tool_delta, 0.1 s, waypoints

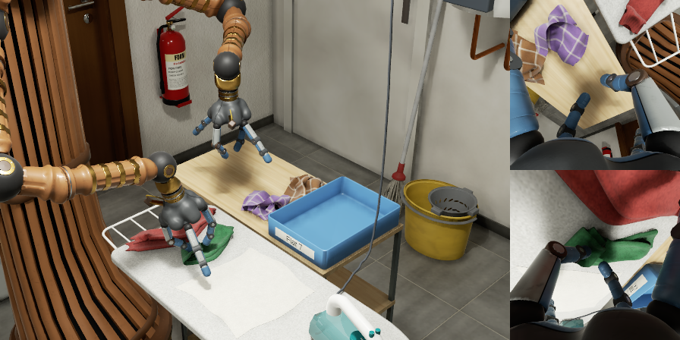R -186 1203 1601, 27 96 11, 92 -29 25, 26, tips 0 -23 179, 146 0 157, 0 23 179, -146 0 157. L -97 1086 1923, 0 100 0, -63 0 -78, 34, tips 0 27 179, 146 0 157, 0 -27 179, -146 0 158. Base. Camera 2124, -1 52 86, 100 2 0

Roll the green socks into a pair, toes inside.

R500500500497500499499t500501500i500500501m500500500r500500500 L500499500501500499501i500500500m500500500r500500500 B500500500
